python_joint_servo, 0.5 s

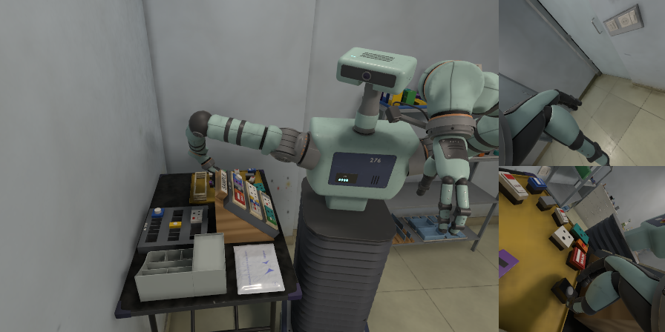R joints -42 102 -82 89 9 81 -82, -156 -524 59, 18 0 -98, -4 100 -1, 30, tips 13 18 104, 18 61 105, 3 61 105. L joints 135 40 -83 74 127 -105 97, 535 -6 502, 0 0 -100, -100 0 0, 81, tips 13 10 103, 18 -89 104, 3 -90 105. Torso joints 221. Base. Camera 956 -258 783, -88 -10 -47, -12 99 1
right.servo_j([-0.731, 1.787, -1.424, 1.545, 0.162, 1.405, -1.423])
right.gripper.move(0.030)
right.move_thumb(0.013, 0.018, 0.104)
right.move_index(0.018, 0.061, 0.105)
right.move_middle(0.003, 0.061, 0.105)
left.servo_j([2.361, 0.690, -1.440, 1.288, 2.220, -1.831, 1.692])
left.gripper.move(0.081)
left.move_thumb(0.013, 0.010, 0.103)
left.move_index(0.018, -0.089, 0.104)
left.move_middle(0.003, -0.090, 0.105)
torso.move(0.221)
base.move(0.000, 0.000, 0.000)

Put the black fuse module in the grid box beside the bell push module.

right.servo_j([-0.698, 1.734, -1.407, 1.519, 0.163, 1.350, -1.371])
right.gripper.move(0.033)
right.move_thumb(0.013, 0.017, 0.105)
right.move_index(0.018, 0.062, 0.106)
right.move_middle(0.003, 0.062, 0.106)
left.servo_j([2.361, 0.691, -1.440, 1.289, 2.220, -1.830, 1.692])
